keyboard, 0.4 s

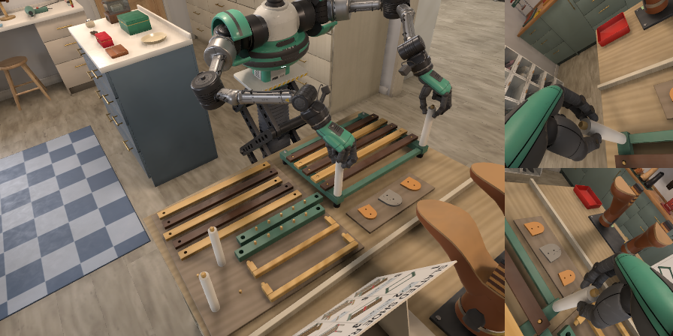R 185 650 763, -1 100 1, 85 1 -52, 16, tips 15 31 124, 23 62 125, 6 62 125, -10 41 59, -21 40 54. L 523 649 973, 1 100 1, -80 0 60, 17, tips 16 -30 124, 24 -61 125, 7 -62 125, -10 -40 60, -21 -40 54. Base. Camera 839, -7 65 76, 99 11 0

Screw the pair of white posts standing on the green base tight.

R> a1 s1 k1 e40 j1 x15 thumb -1 -5 2 index 0 2 1 middle -1 1 0 ring 0 1 -3 little 0 1 -2 L> a2 w1 e40 x15 thumb 0 -3 0 index 0 1 -1 middle -1 1 0 ring 0 0 -1 little -1 -1 -3
